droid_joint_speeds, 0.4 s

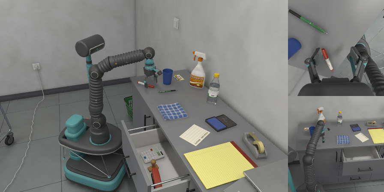R joints -16 -1 76 3 102 -138, 446 122 931, 6 7 -100, -42 -90 -9, 82. Torso joints 141. Camera 858 -1201 1675, -28 81 -52, 94 33 0

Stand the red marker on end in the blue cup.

[-0.27, 0.18, -0.21, 0.06, 0.23, -0.07, 0.14, 0.000]
